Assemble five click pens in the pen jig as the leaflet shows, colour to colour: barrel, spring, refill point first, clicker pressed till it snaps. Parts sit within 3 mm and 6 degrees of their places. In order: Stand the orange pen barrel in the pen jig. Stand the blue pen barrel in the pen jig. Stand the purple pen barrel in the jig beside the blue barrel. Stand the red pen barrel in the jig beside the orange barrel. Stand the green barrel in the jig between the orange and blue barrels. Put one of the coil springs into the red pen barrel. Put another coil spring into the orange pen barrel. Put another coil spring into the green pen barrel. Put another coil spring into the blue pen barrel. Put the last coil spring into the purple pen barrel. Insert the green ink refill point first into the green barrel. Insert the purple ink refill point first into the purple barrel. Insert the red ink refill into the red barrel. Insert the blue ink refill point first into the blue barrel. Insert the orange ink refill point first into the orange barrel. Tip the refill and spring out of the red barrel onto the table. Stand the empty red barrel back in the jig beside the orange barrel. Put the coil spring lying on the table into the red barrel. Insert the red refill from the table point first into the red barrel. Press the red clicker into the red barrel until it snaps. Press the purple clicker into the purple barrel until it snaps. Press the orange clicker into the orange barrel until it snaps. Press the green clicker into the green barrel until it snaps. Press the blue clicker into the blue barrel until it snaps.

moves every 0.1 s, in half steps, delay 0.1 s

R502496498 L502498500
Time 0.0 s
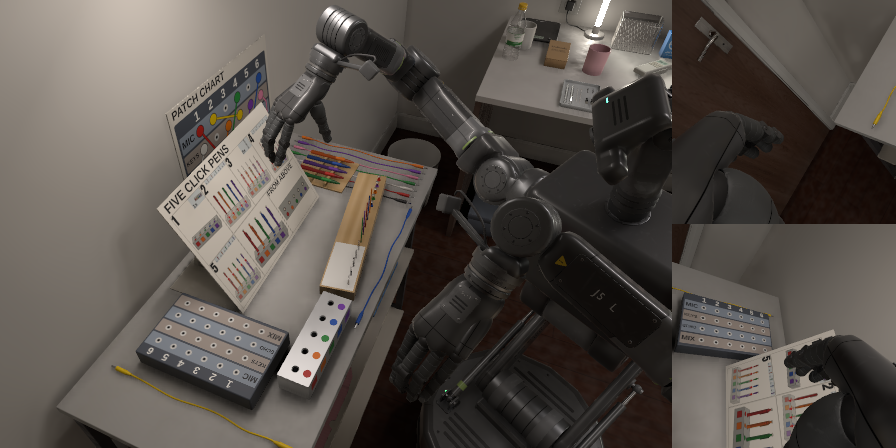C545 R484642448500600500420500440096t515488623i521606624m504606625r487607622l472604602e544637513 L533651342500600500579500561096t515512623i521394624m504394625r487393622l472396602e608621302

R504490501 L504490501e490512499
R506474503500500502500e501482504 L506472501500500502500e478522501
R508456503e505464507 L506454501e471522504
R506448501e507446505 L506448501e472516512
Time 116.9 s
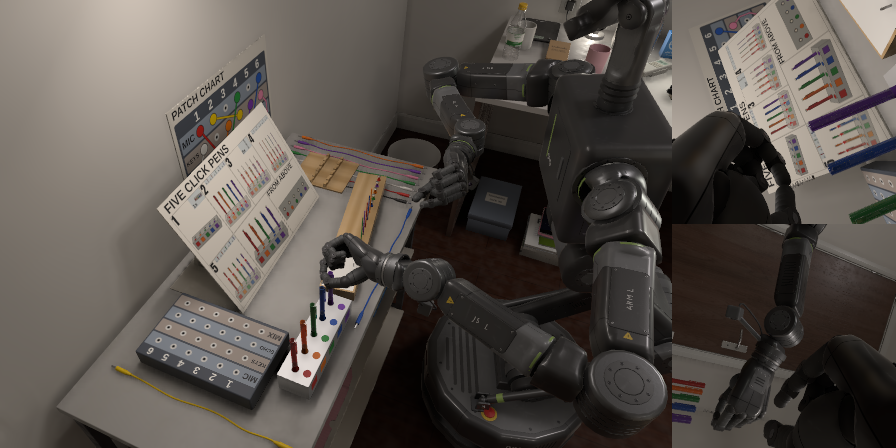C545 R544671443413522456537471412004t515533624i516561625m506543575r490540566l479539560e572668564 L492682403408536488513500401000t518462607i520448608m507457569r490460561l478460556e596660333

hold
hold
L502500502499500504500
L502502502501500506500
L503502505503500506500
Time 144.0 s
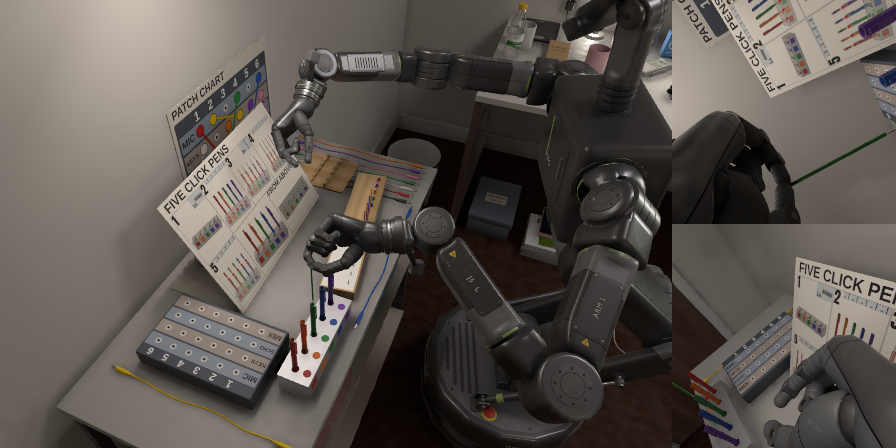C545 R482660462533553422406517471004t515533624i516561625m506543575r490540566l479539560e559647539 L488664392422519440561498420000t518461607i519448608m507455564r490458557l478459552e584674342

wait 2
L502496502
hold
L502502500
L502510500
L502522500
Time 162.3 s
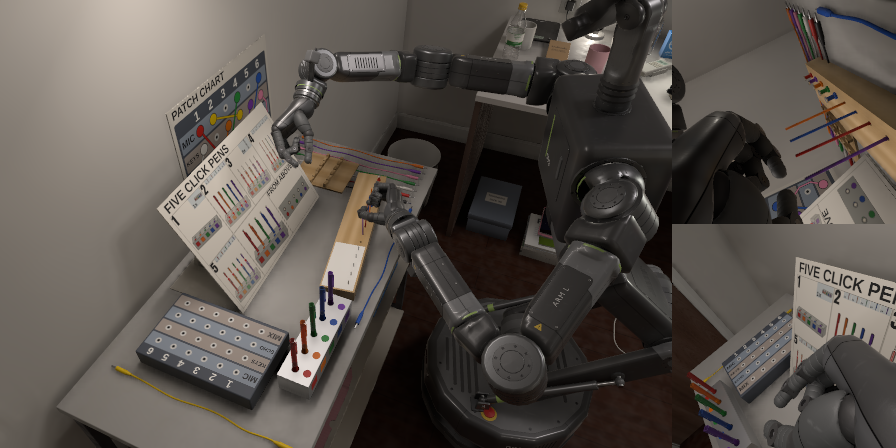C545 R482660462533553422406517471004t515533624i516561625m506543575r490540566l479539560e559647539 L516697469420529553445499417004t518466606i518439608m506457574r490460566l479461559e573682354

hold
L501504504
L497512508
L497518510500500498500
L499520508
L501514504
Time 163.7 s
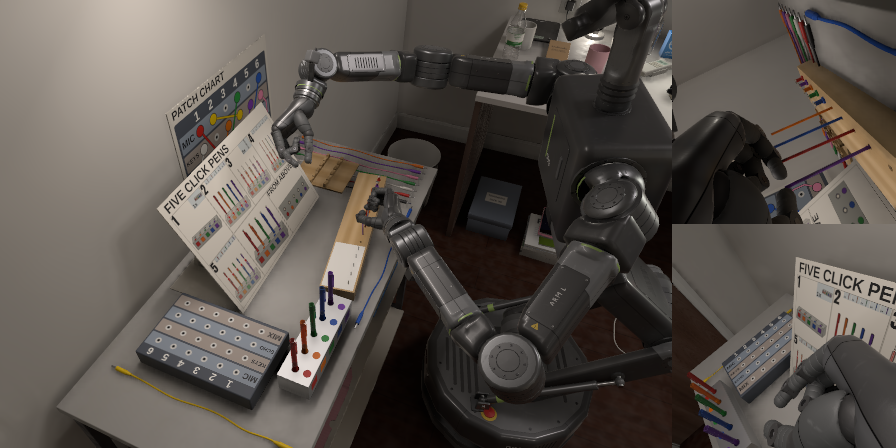C545 R482660462533553422406517471004t515533624i516561625m506543575r490540566l479539560e559647539 L515702470420529553445500417000t518464606i518442609m506457574r490460566l479461559e572684355

Lt500499500i501505499
Lt500499500
Lt500498500i500503500
Lt500496500
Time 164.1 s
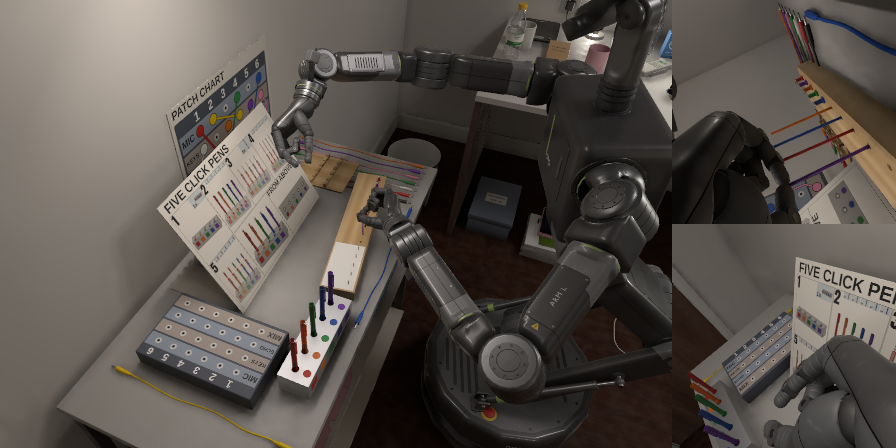C545 R482660462533553422406517471004t515533624i516561625m506543575r490540566l479539560e559647539 L515702470420529553445500417000t518462606i519447608m506457574r490460566l479461559e572683355

Lt500496500i500501500
Lt500499499i500502499
Lt501498497i501505497m500500498r500500498l500500498
L502496502m500500497r500500497
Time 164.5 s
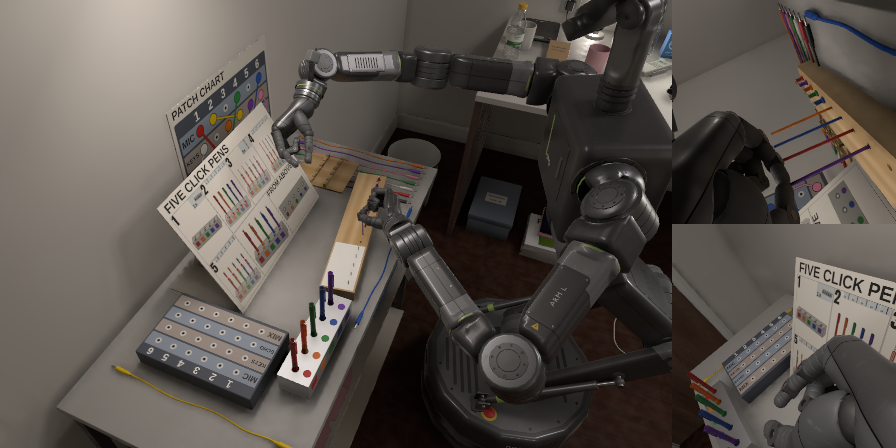C545 R482660462533553422406517471004t515533624i516561625m506543575r490540566l479539560e559647539 L515702470420529553445500417000t517460607i519447609m506457574r490460566l479461559e573683355

L502480502t500496498i501505497m500500497r500500497l501500497
L502462500m500500497r500500497
L502450498m500500497r500500497l500500498
L501450494500496502500m500500497r500500497l500500498
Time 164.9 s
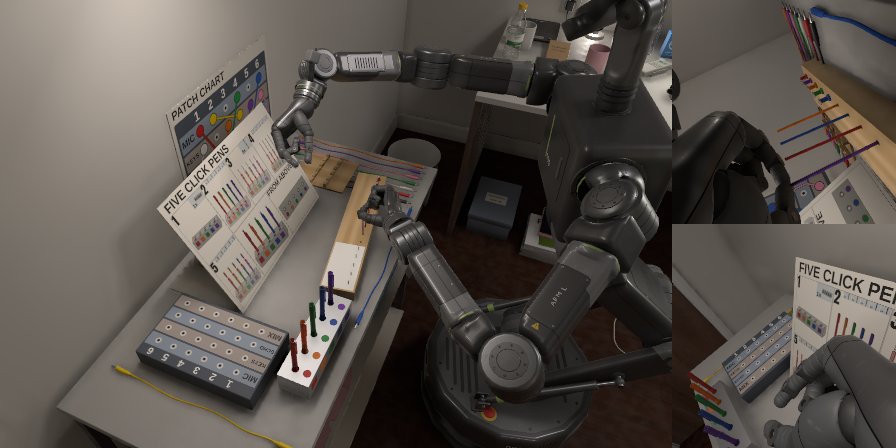C545 R482660462533553422406517471004t515533624i516561625m506543575r490540566l479539560e559647539 L515699470420529553445500417000t518461606i519448608m506457570r490460563l479461556e572683355

L496456481500488500500
L492462467500476500500m500500497r500499498l500499498
L488462452500468500500
L486460444500462502500
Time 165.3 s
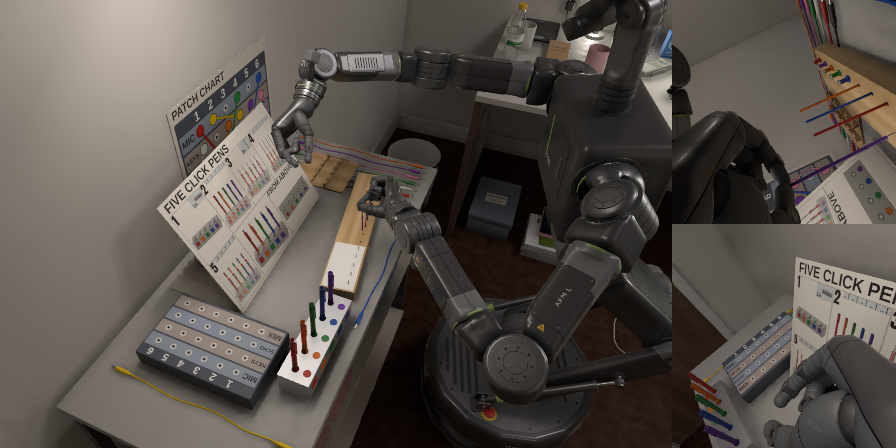C545 R482660462533553422406517471004t515533624i516561625m506543575r490540566l479539560e559647539 L514690466416529546452500413000t518461607i519448608m506457567r491460560l479460554e574682353

L480456439500458502500m500499499r499499499l500499499
L480458439500456500500
L480456437500456500500
L480456437500456500500
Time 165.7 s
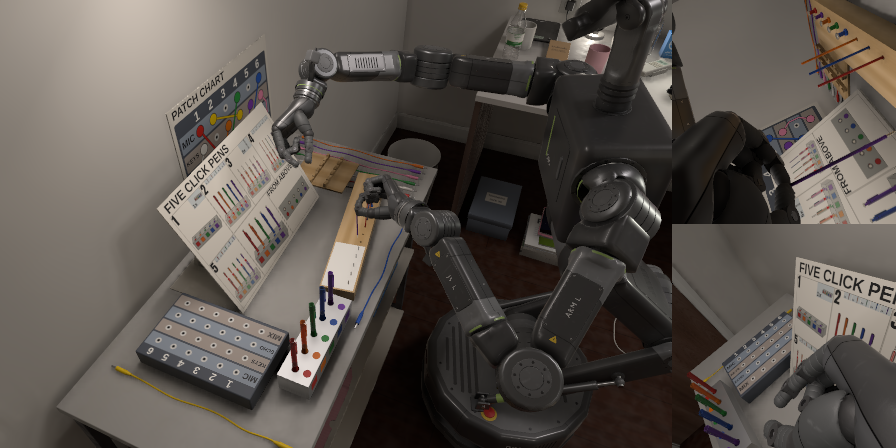C545 R482660462533553422406517471004t515533624i516561625m506543575r490540566l479539560e559647539 L510683455408529526473500404000t518461607i519448608m506456565r490459558l478459553e579687352

L480456439500456500500
L480458439500458500500
L480458439500458502500
L480458439500458502500
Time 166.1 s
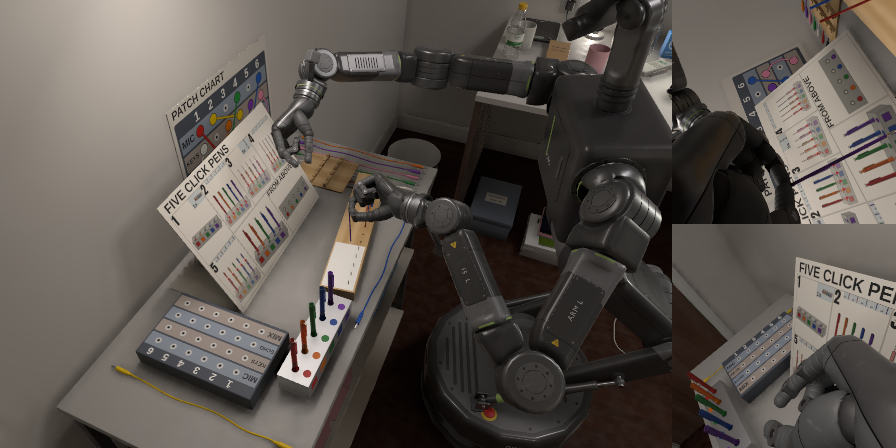C545 R482660462533553422406517471004t515533624i516561625m506543575r490540566l479539560e559647539 L505674439405529494506500400000t518461606i519448608m506456565r490459558l478459552e579689353

L480458441500458500500
L478454438500456500500
L476456440498458500500
L478458440498460500500
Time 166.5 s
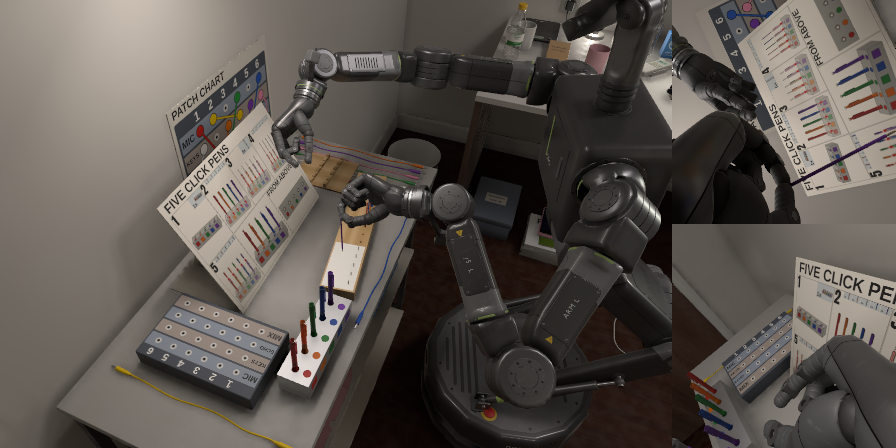C545 R482660462533553422406517471004t515533624i516561625m506543575r490540566l479539560e559647539 L500666425410529467534501406000t518461606i519448608m506456565r490459558l478459552e575688356

L481468447498464500500
L486480456500468500500
L491500475500480500500
L495516489500490500500
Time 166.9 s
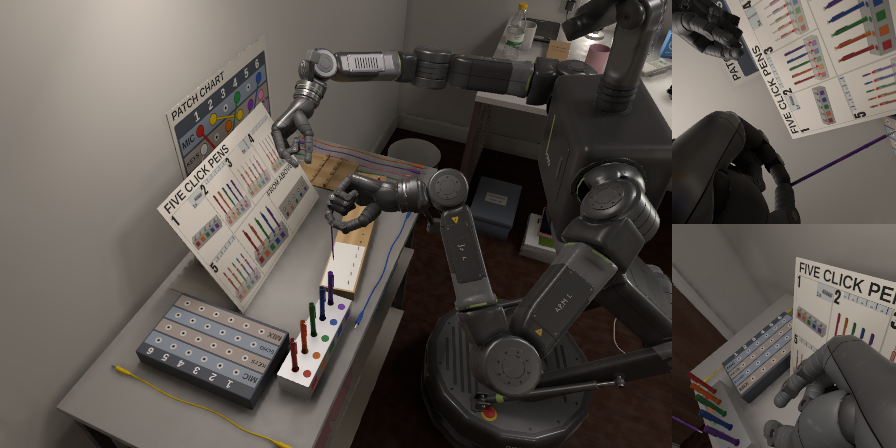C545 R482660462533553422406517471004t515533624i516561625m506543575r490540566l479539560e559647539 L496660413421529446557500418000t518461606i519448608m506456565r490459558l478459552e570686359

L500518498
hold
hold
hold
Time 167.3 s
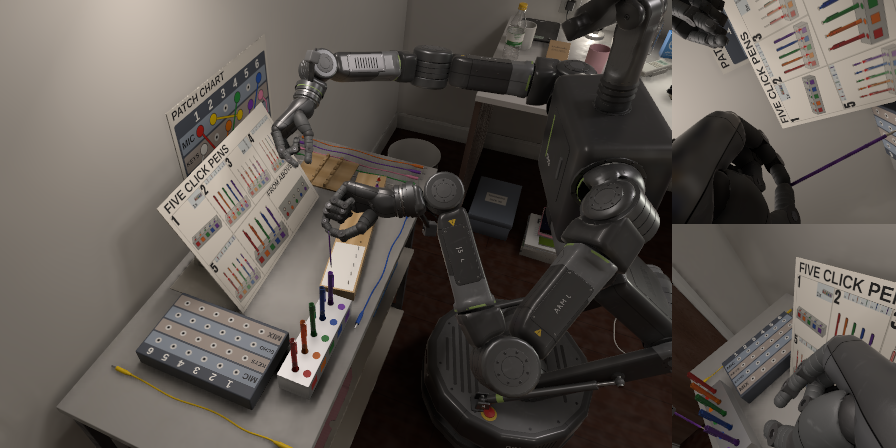C545 R482660462533553422406517471004t515533624i516561625m506543575r490540566l479539560e559647539 L496663411424529442560500420000t518461606i519448608m506456565r490459558l478459552e571687359

L504500503495500503500
L506502501491500505500
L506504501491500507500
L506502501491500505500
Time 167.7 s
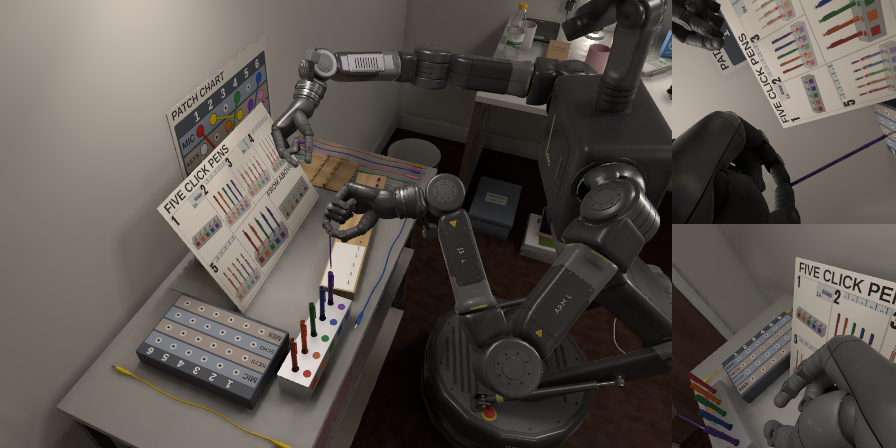C545 R482660462533553422406517471004t515533624i516561625m506543575r490540566l479539560e559647539 L496663411423526441560499420000t518461606i519448608m506456565r490459558l478459552e571687359

hold
L504498503498500502500
hold
L502498502
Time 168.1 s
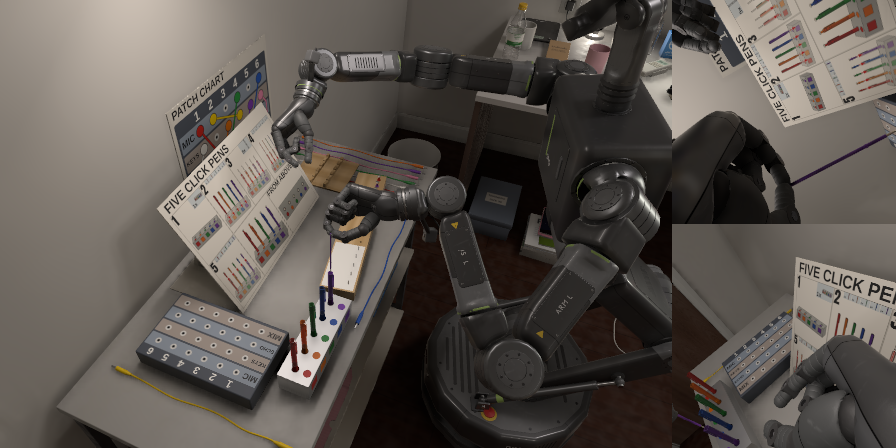C545 R482660462533553422406517471004t515533624i516561625m506543575r490540566l479539560e559647539 L497664411423522441560497420000t518461606i519448608m506456565r490459558l478459552e572688358

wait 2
L502496502
L502494502
L502500502
L502510500
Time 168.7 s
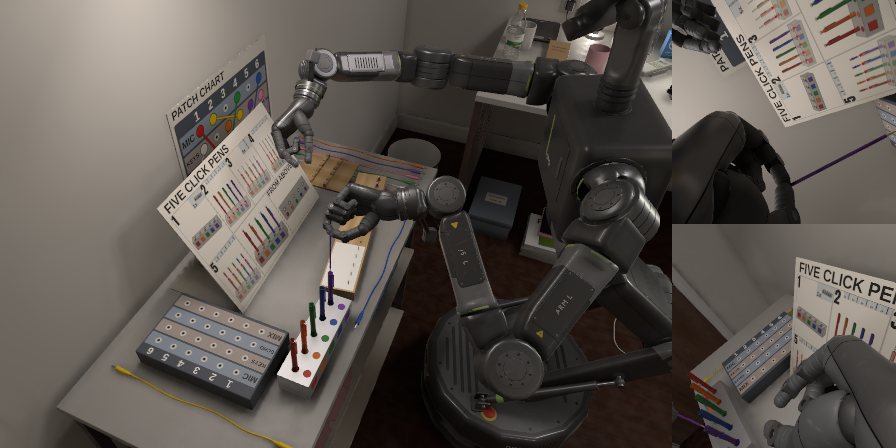C545 R482660462533553422406517471004t515533624i516561625m506543575r490540566l479539560e559647539 L496664411423522441560497420000t518461606i519448608m506456565r490459558l478459552e572688358

L502524500
L502534500
L502552502
L502564502
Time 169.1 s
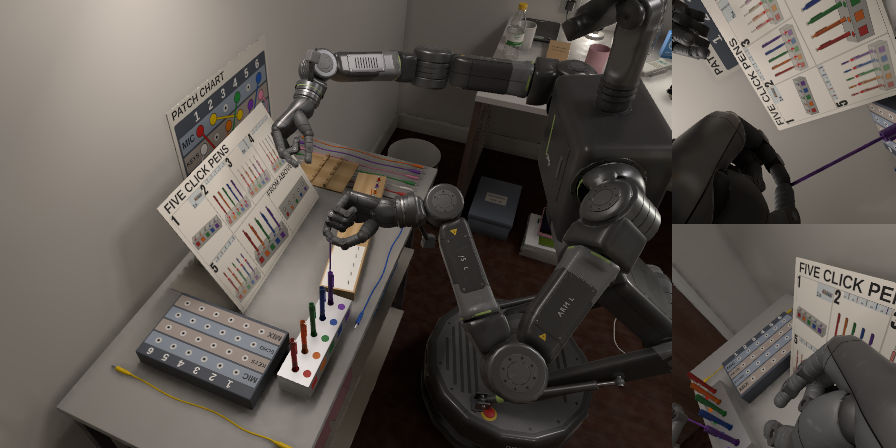C545 R482660462533553422406517471004t515533624i516561625m506543575r490540566l479539560e559647539 L496669411423522441560498420000t518461606i519448608m506456565r490459558l478459552e574689358

L502572502
L504566503500500500500
L504554503
L502538502
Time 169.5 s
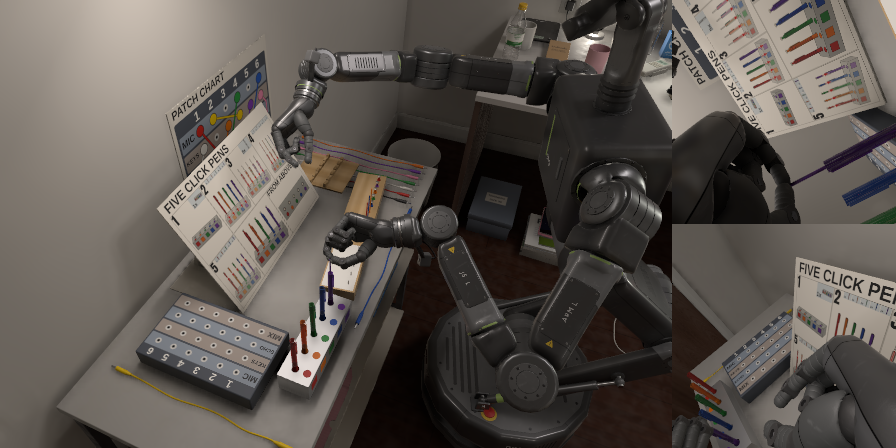C545 R482660462533553422406517471004t515533624i516561625m506543575r490540566l479539560e559647539 L496683411423523441561497420000t518461606i519448608m506456565r490459558l478459552e581695356

L502520502
hold
hold
hold
L502502500
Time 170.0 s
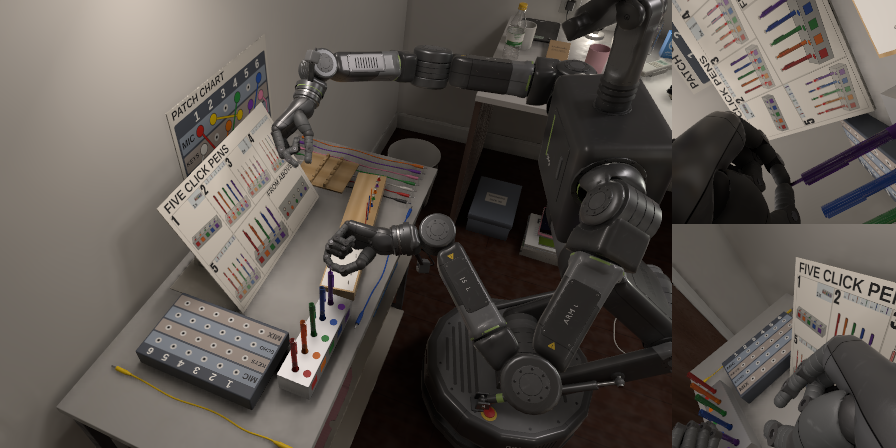C545 R482660462533553422406517471004t515533624i516561625m506543575r490540566l479539560e559647539 L496687411423523441560497420000t518461606i519448608m506456565r490459558l478459552e583697356

L502506500
L504510501
L504510503
L502506502
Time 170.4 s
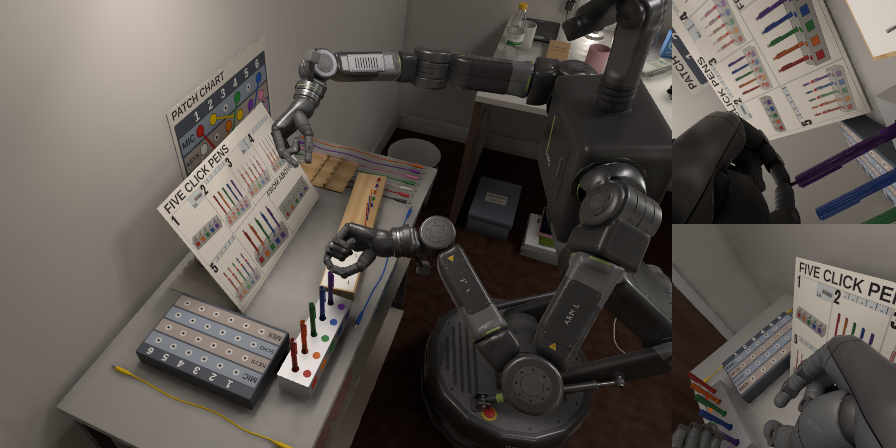C545 R482660462533553422406517471004t515533624i516561625m506543575r490540566l479539560e559647539 L496689411423523441561497420000t518461606i519448608m506456565r490459558l478459552e584697356

hold
hold
hold
Lt500498499i500502499
Lt501500500i500501500
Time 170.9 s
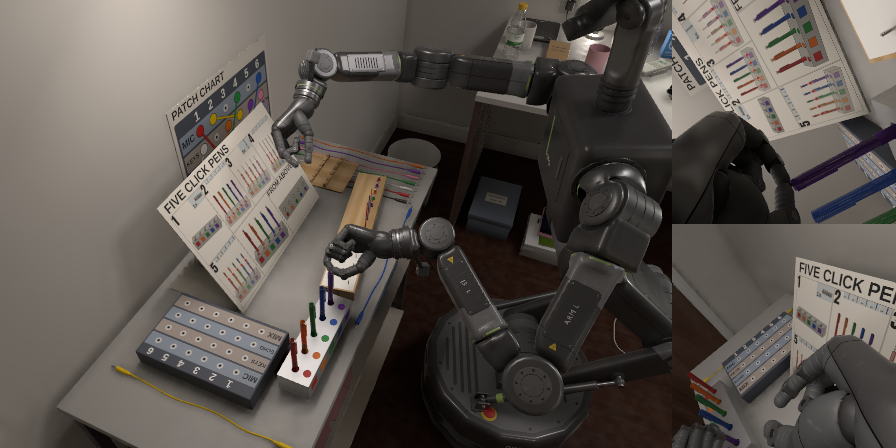C545 R482660462533553422406517471004t515533624i516561625m506543575r490540566l479539560e559647539 L496690411423523441561497420000t518461606i519448608m506456565r490459558l478459552e584697356

Lt500501500i500499500
Lt500502500i500498500
Lt500503500i500497500
Lt500506500i499492500m500500502r500500502l500501502
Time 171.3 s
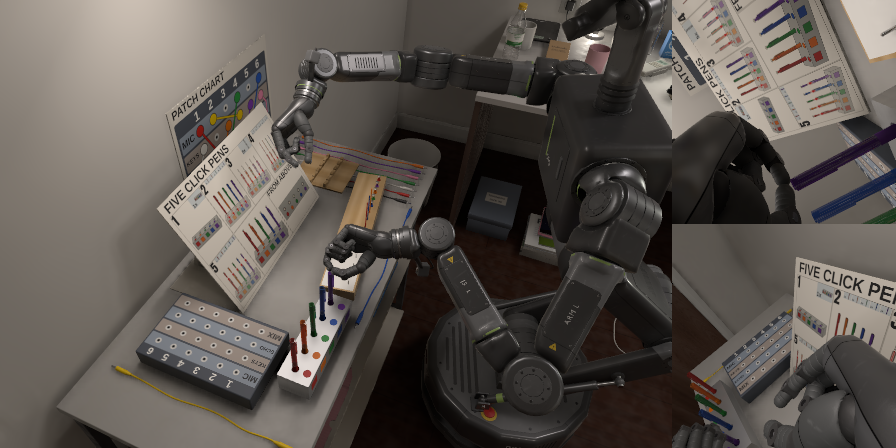C545 R482660462533553422406517471004t515533624i516561625m506543575r490540566l479539560e559647539 L496690411423523441560497420000t518462607i519447608m506456565r490459558l478459552e584697356

Lt500503500m500499504r500500504
Lm500500506l501502503
Li500499500m500500504r500500504l501501503
Lr500500502l501501503
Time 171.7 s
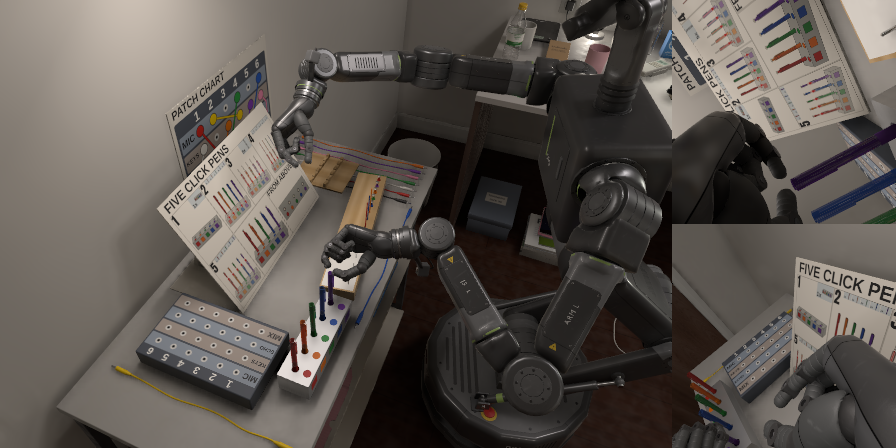C545 R482660462533553422406517471004t515533624i516561625m506543575r490540566l479539560e559647539 L496690411423523441560497420003t518466607i518440608m506455570r490459562l479461555e584697356

Lm500500502r500500502
Lr500500502l500500502
Lm500500502
Lm500500502r500501501l500500502
Lr500501501
Lm500501501
L502488502
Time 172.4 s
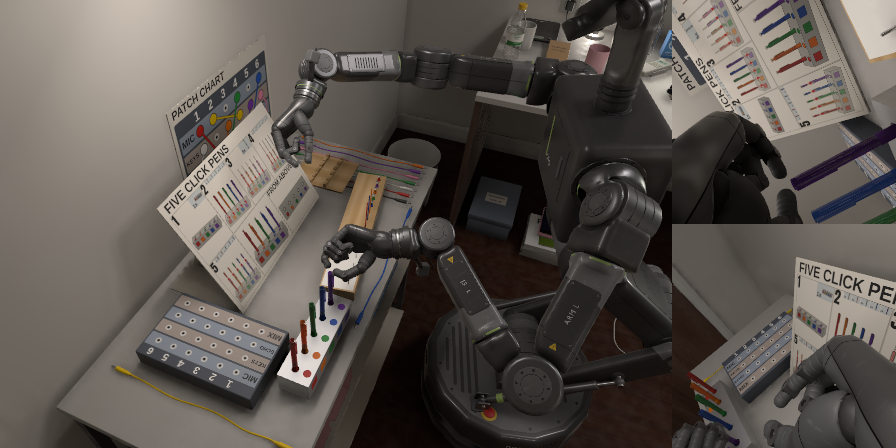C545 R482660462533553422406517471004t515533624i516561625m506543575r490540566l479539560e559647539 L496690411423523441560497420003t518466607i518440608m506456574r490460566l479461560e584697356

L504468501500502500500
L504442501500510500500
L504420499500520498500
L503416506500530498500
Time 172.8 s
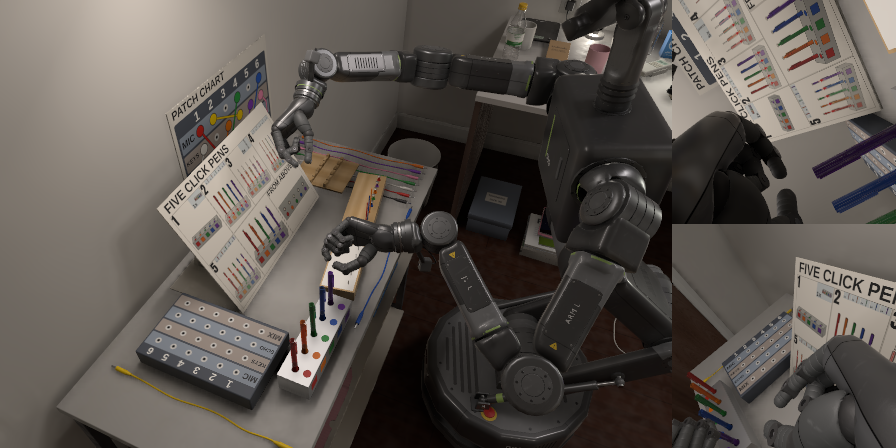C545 R482660462533553422406517471004t515533624i516561625m506543575r490540566l479539560e559647539 L496683411420523444557497418003t518466607i518440608m506457574r490460566l479461560e583695355

L501422522502538498500
L497448548502540498500
L491478578502542498500
L488506599500542498500
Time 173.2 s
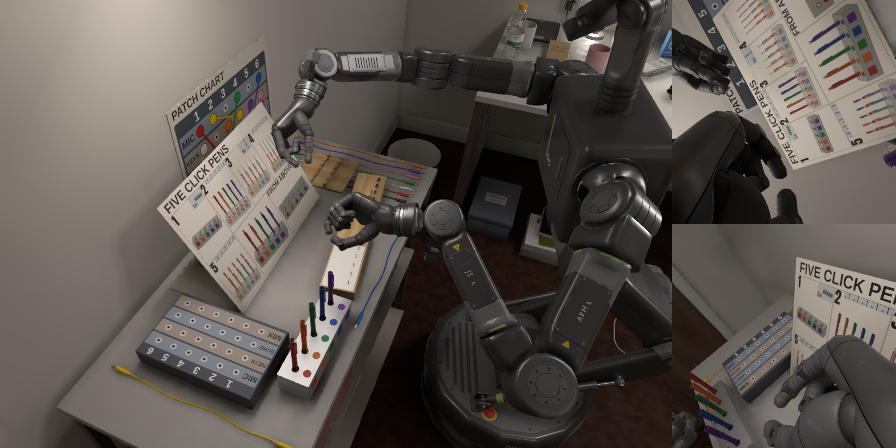C545 R482660462533553422406517471004t515533624i516561625m506543575r490540566l479539560e559647539 L496670418409525465535497406003t518466607i518440608m506457574r490460566l479461560e581684349

L487518607500544498500
L491522608500544498500
L500524601502542498500
L513528597502542498500
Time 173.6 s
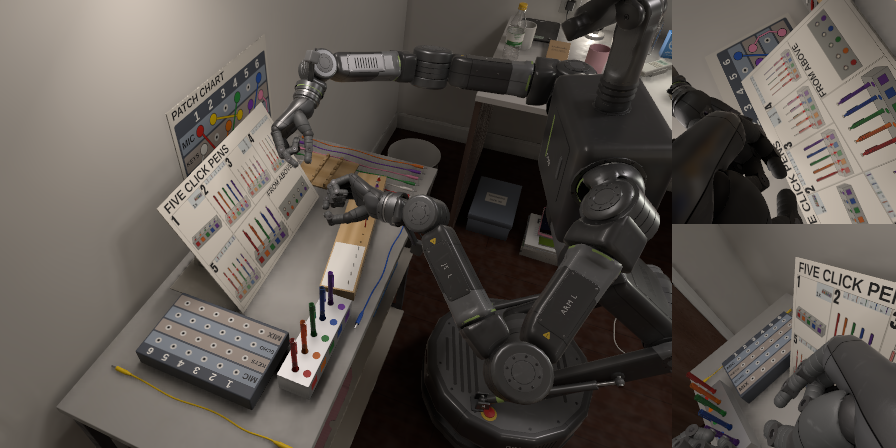C545 R481660462533553422406517471004t515533624i516561625m506543575r490540566l479539560e559647539 L493673437404526490510497401003t518466607i518440608m506457574r490460566l479461560e574685354

L530534589501542496500
L547540583501544496500
L562546577500544498500
L569548570502542498500
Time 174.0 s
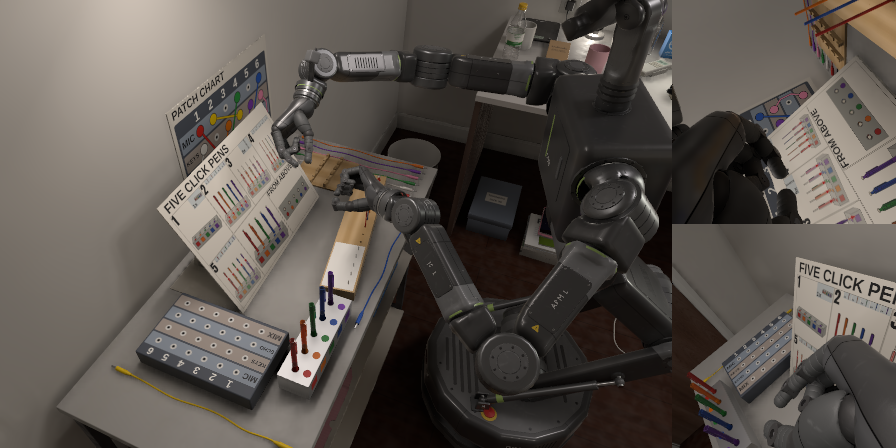C545 R482660462533553422406517471004t515533624i516561625m506543575r490540566l479539560e559647539 L498680456406528517481498402003t518466607i518440608m506457574r490460566l479461560e571685358

L573548569502542498500
L568546562500538498500
L559544555500534498500
L543540540500526498500
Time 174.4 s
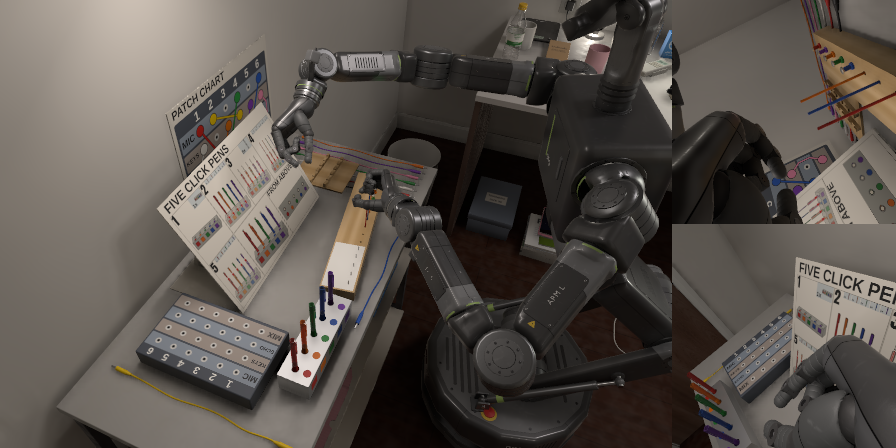C545 R482660462533553422406517471004t515533624i516561625m506543575r490540566l479539560e559647539 L513691472415529545453499412003t518466607i518440608m506457574r490460566l479461560e570683358

L525536524
L513524512500506498500
L505512505
hold
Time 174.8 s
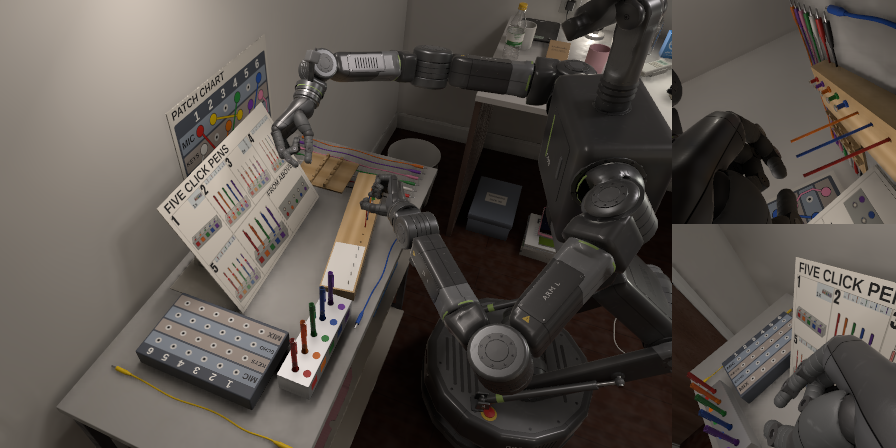C545 R482660462533553422406517471004t515533624i516561625m506543575r490540566l479539560e559647539 L518697476420529553445500417003t518466607i518440608m506457574r490460566l479461560e568682359

hold
hold
L506508503500500502500
L508516503
L508520503
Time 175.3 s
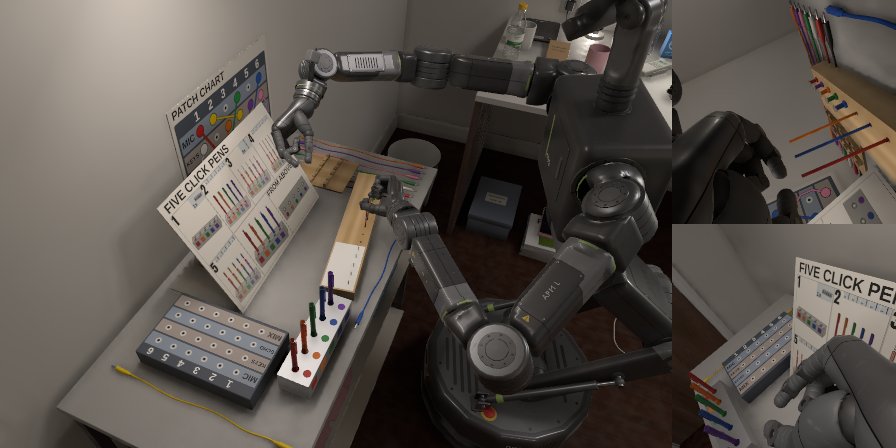C545 R482660462533553422406517471004t515533624i516561625m506543575r490540566l479539560e559647539 L517698476420529553445500417003t518466607i518440608m506457574r490460566l479461560e568682359

L504518503
hold
hold
L502498500
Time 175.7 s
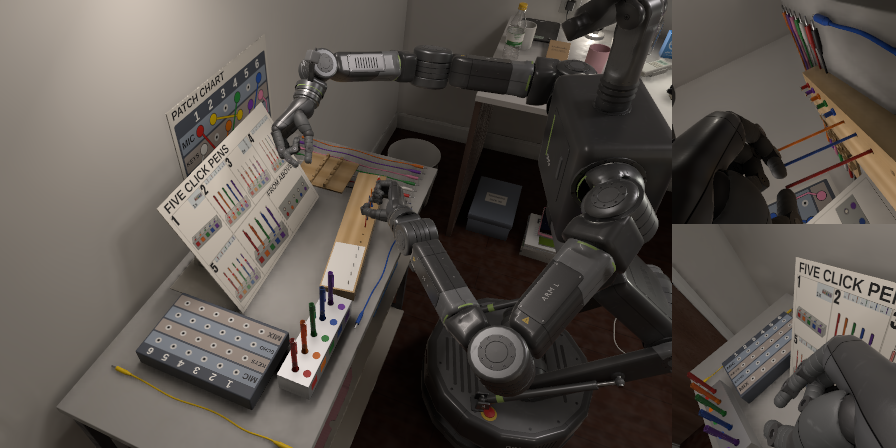C545 R482660462533553422406517471004t515533624i516561625m506543575r490540566l479539560e559647539 L518702476420529553445500417003t518466607i518440608m506457574r490460566l479461560e569684359

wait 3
Lt500498500i500503500
Lt500496500i501506500
L502498502
Lt500497500i501506499
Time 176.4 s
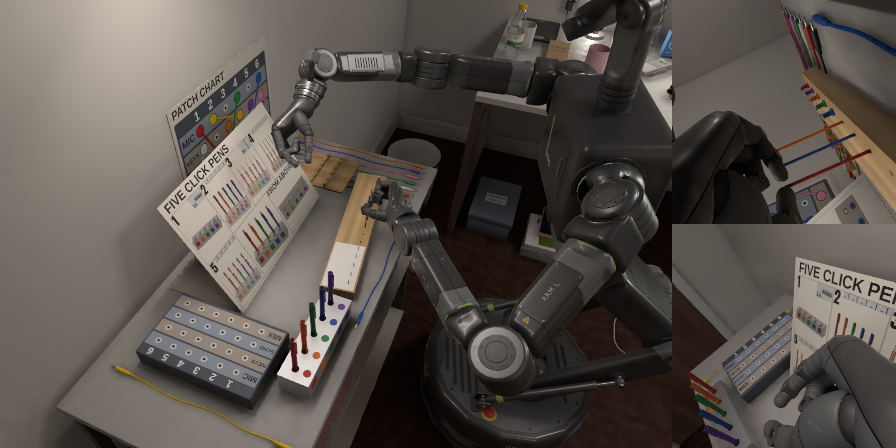C545 R482660462533553422406517471004t515533624i516561625m506543575r490540566l479539560e559647539 L518702476420529553445500417000t518463607i519444609m506457574r490460566l479461560e569684359

hold
Lt500498500
Lt500497500
Lt500496500
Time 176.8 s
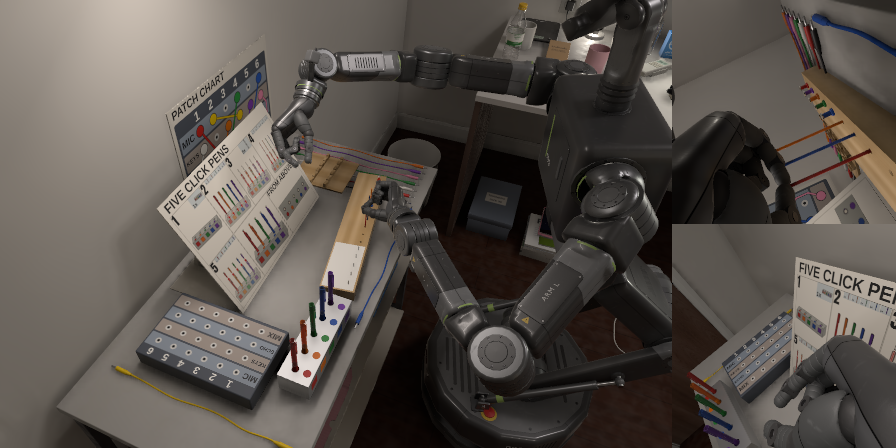C545 R482660462533553422406517471004t515533624i516561625m506543575r490540566l479539560e559647539 L518702476420529553445500417000t518461607i519448608m506457574r490460566l479461560e569684359

Lt500499499i500502499
Lt500498497i500505497m500500498r500500498l500500498
Lm500500497r500500497l501500497
L504494501t501496497i501505497m500500497r500500497
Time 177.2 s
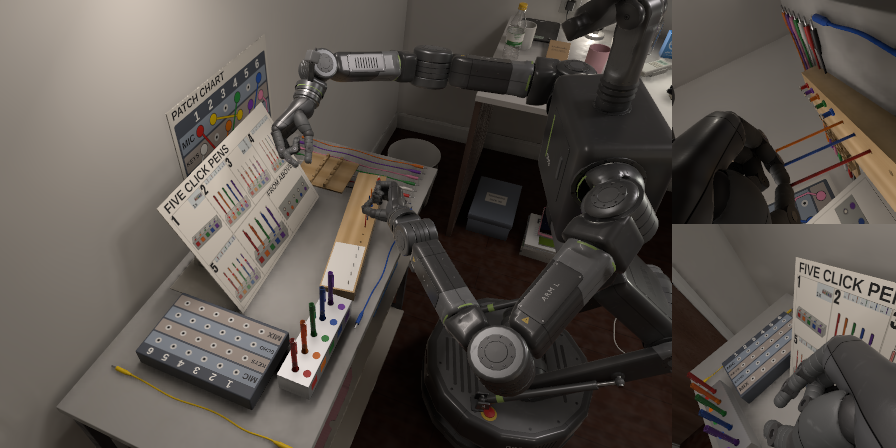C545 R482660462533553422406517471004t515533624i516561625m506543575r490540566l479539560e559647539 L518702476420529553445500417000t518461606i519448608m507457573r490460565l478461559e569684359

L504480501m500500497r500500497l501499497
L502464500498500502500m500500497r500500497
L500454500t500496498m500500497r500500497l500500498
L497452495500498500500m500500497r500500497l500500498
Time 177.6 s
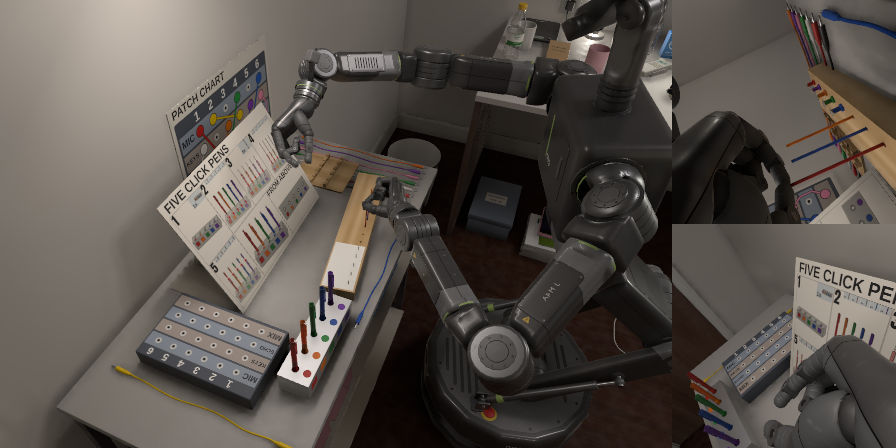C545 R482660462533553422406517471004t515533624i516561625m506543575r490540566l479539560e559647539 L518699476420529553445499417000t518461606i519448608m507457569r490460561l479460556e569683359

L485456480500490500500
L471460460500482500500m500500497r500499498l500499498
L456462439500476500500
L445460428500470500500
